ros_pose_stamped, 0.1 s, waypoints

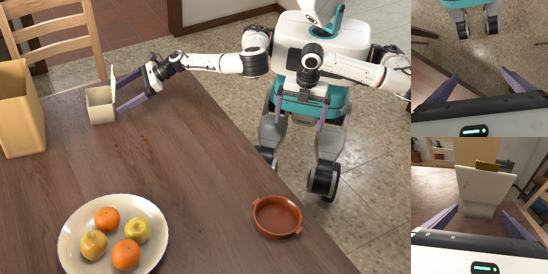R 390 -657 813, 45 -76 -47, -86 -51 0, 128. L 372 -15 851, 0 0 -100, 0 100 0, 128. Camera 1476 5 1815, -69 -21 -70, -30 95 0
right_pose: {position: {x: 0.3896, y: -0.6572, z: 0.8133}, orientation: {x: 0.746, y: -0.424, z: 0.448, w: 0.252}}
right_gripper: {position: 0.1280}
left_pose: {position: {x: 0.3722, y: -0.0148, z: 0.8509}, orientation: {x: 0.000, y: 1.000, z: 0.000, w: 0.000}}
left_gripper: {position: 0.1280}

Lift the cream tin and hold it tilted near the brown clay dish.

right_pose: {position: {x: 0.4190, y: -0.7083, z: 0.7840}, orientation: {x: 0.745, y: -0.424, z: 0.448, w: 0.253}}
left_pose: {position: {x: 0.3723, y: -0.0150, z: 0.8508}, orientation: {x: 0.000, y: 1.000, z: 0.000, w: 0.000}}
